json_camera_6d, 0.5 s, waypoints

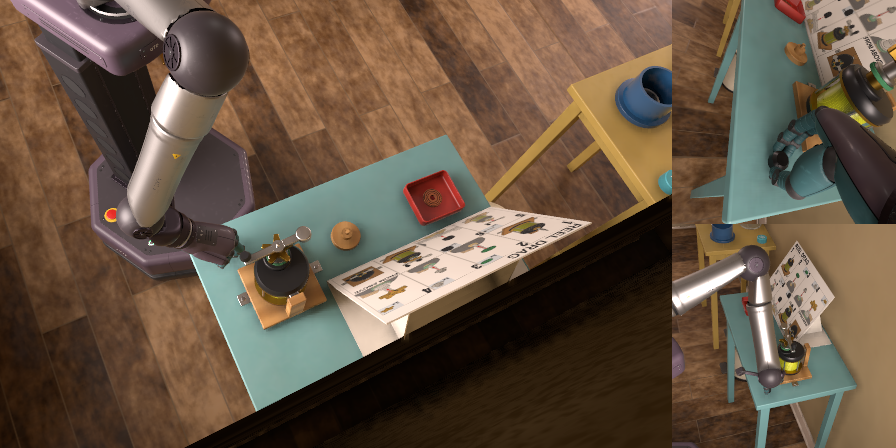R -238 52 1107, -12 36 93, 99 6 11, 18, tips 15 30 124, 24 62 126, 7 63 125, -9 40 58, -21 40 53. Base. Camera 1891, 12 -35 -93
{"arm": {"position": [-0.238, 0.052, 1.107], "rotation": [0.015, -0.932, 0.361, 0.992, 0.059, 0.111], "gripper": 0.018, "thumb": [0.015, 0.030, 0.124], "index": [0.024, 0.062, 0.126], "middle": [0.007, 0.063, 0.125], "ring": [-0.009, 0.040, 0.058], "little": [-0.021, 0.040, 0.053]}, "base": [0.000, 0.000, 0.000]}

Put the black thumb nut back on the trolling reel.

{"arm": {"position": [-0.231, 0.034, 1.060], "rotation": [-0.144, -0.930, 0.339, 0.982, -0.091, 0.167], "gripper": 0.003, "thumb": [0.017, 0.049, 0.118], "index": [0.023, 0.053, 0.123], "middle": [0.006, 0.055, 0.122], "ring": [-0.010, 0.041, 0.057], "little": [-0.021, 0.041, 0.052]}, "base": [0.000, 0.000, 0.000]}
